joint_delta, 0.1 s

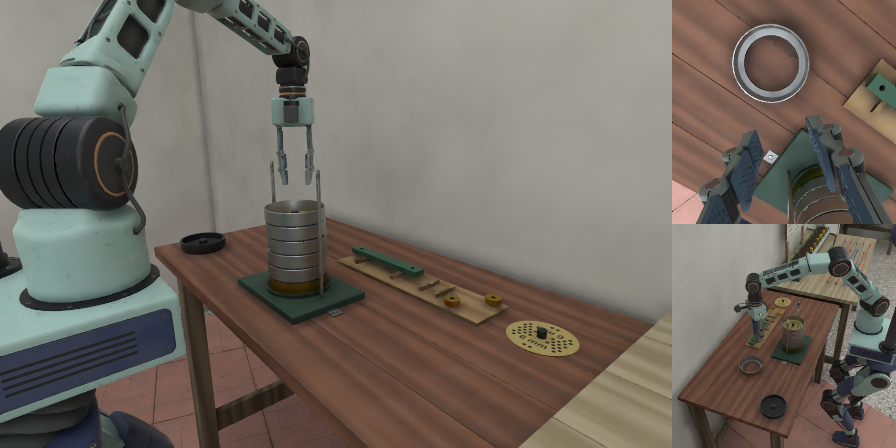R joints -47 38 -25 75 16 70 -28, 522 300 210, 0 -1 -100, 76 -65 0, 44. Torso joints 319. Base. Camera -24 -561 373, 59 76 -27, 79 -62 -2

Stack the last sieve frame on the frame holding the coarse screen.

R510565518461515466509500 B500500500
